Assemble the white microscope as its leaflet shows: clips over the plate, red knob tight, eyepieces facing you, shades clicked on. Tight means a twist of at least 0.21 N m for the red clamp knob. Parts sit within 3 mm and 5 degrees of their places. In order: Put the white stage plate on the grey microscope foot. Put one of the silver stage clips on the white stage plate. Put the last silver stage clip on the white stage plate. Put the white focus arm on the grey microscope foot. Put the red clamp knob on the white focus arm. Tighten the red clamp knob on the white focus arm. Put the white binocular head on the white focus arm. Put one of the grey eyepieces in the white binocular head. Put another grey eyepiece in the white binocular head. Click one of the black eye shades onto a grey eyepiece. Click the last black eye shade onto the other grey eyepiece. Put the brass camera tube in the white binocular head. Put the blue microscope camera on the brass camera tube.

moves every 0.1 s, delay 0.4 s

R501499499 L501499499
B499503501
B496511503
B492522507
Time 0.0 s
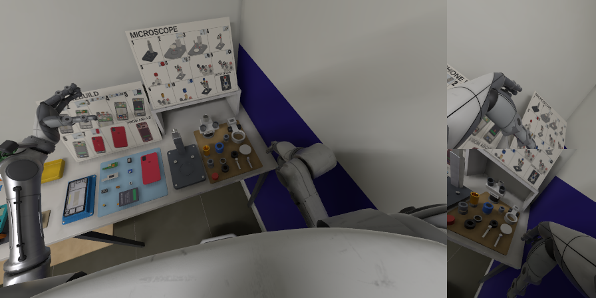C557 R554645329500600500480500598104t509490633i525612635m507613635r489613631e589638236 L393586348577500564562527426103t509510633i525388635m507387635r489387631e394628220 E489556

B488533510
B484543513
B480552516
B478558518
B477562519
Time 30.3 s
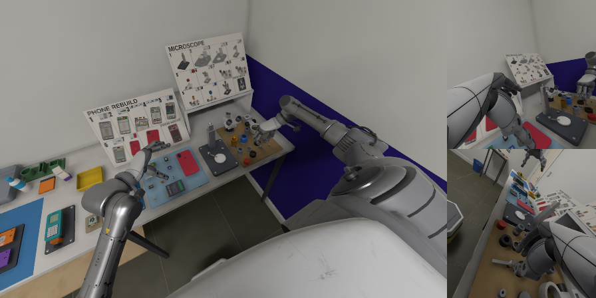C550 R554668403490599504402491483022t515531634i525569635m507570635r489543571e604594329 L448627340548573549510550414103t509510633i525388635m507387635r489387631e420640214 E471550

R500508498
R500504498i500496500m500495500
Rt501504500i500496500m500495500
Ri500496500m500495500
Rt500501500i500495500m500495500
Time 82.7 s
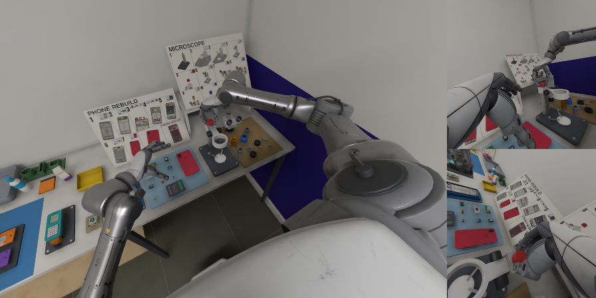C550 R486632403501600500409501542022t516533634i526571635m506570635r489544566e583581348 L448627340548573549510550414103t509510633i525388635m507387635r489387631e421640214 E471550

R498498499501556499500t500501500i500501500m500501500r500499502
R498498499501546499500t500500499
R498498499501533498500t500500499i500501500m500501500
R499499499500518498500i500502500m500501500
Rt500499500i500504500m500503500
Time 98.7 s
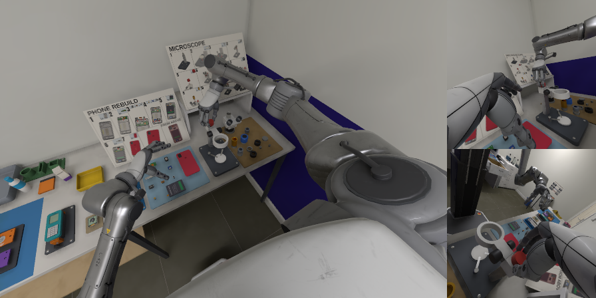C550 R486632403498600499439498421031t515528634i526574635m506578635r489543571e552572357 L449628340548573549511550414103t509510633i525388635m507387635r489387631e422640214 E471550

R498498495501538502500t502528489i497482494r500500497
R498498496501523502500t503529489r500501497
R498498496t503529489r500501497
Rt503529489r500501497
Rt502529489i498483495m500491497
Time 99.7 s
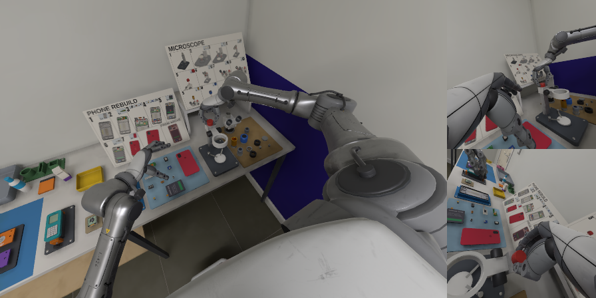C550 R486632403498600501402498518022t516532634i525571635m507571634r489545561e583577349 L448627340548573549510550414103t509510633i525388635m507387635r489387631e420640214 E471550

R498498497500524500500t502529489
R498498497501524501500t502529488
R498498497501524501500t502529488
R498498497501524500500t502529488
R497498498500523500500t502529489
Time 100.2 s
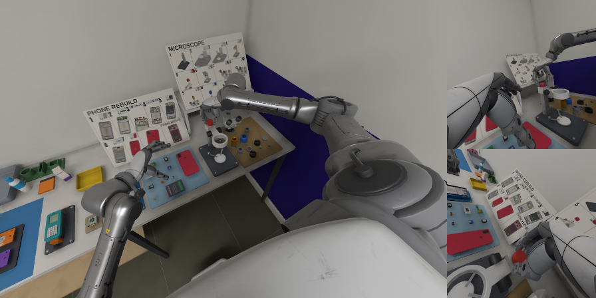C550 R486632403499600500412499547022t516532634i526571635m506570634r488547560e585580347 L448627340548573549510550414103t509510633i525388635m507387635r489387631e420640214 E471550

R497498498500524500500t502529489i497482494
R497498498500524500500t502529489
R497498498501524500500t502529489
R498498498501524500500t502529489
R498498498501524500500t502529489
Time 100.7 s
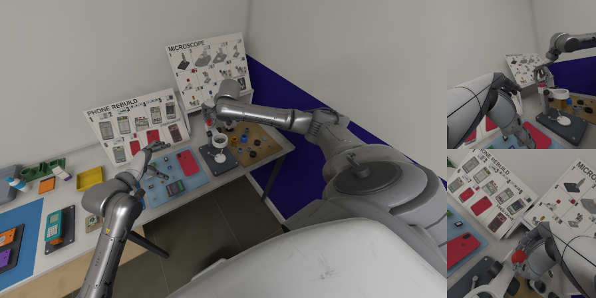C550 R486632403499600501438499579022t516532634i526571635m506570634r488547560e583588345 L448627340548573549510550414103t509510633i525388635m507387635r489387631e420640214 E471550

R498498499500524500500t502529489
R498498499500524500500t502529489
R498498499501524499500t502529489e474506502
R498498499501524499500t502529489
R498498499500524500500t502529489
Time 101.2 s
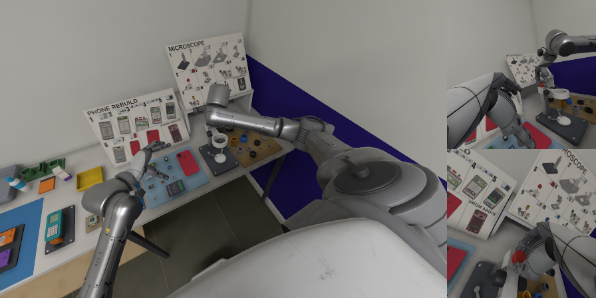C550 R486632403499600502476498597022t516532634i526571635m506570634r488547560e575596344 L448627340547573549510550414103t509510633i525388635m507387635r489387631e421640214 E471550

R498498500500524500500t502529489
R498497500501517500500t501529489
R498497499501508500500t502529488m500491496
Rt502529488
Rt501529488
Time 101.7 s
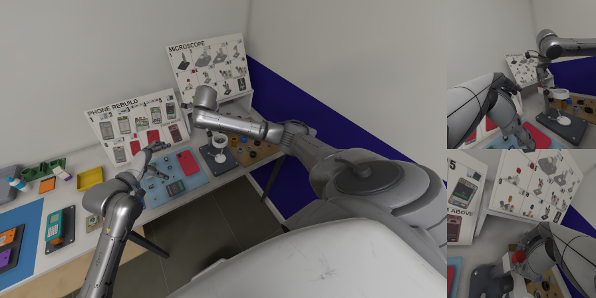C550 R486632403500600501513499599022t516532634i526571635m506570634r488547560e563600344 L448627340547573549510550414103t509510633i525388635m507387635r489387631e421640214 E471550

Rt501527490i497484495m500492497
Rt500512497i499493498m500496499
Rt500499500i500501500m499500500
R499497500m500501500
Ri500501500
R499497499t500501500i500501500m500501500
Rt500500499i500502500m500502500
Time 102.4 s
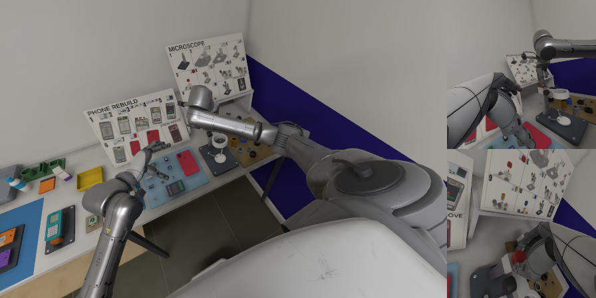C550 R485632403501600501528499596023t515531634i526571635m506571634r488547560e558601343 L448627340548573549510550414103t509510633i525388635m507387635r489387631e421640214 E471550

Rt499496500i500505500m500506500r500499502
Rt499494500m501507500r500498505
Rt499495500i499503500m501505501r500499506
Rt500498500m501501501r501499506
Rm500498501r501499505
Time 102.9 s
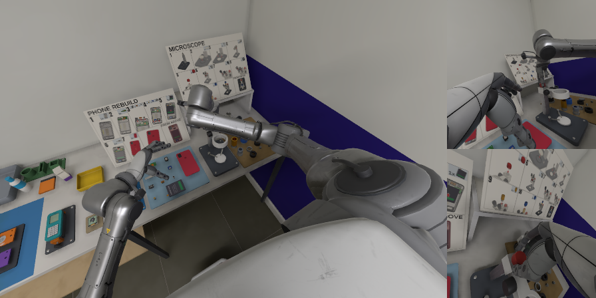C550 R485632403500600501528499596028t515529634i526573635m506573634r488547560e558601344 L448627340548573549510550414103t509510633i525388635m507387635r489387631e421640214 E471550

R501499498t500501500r501498504
Rr500499503
hold
hold
R500499499500480500500
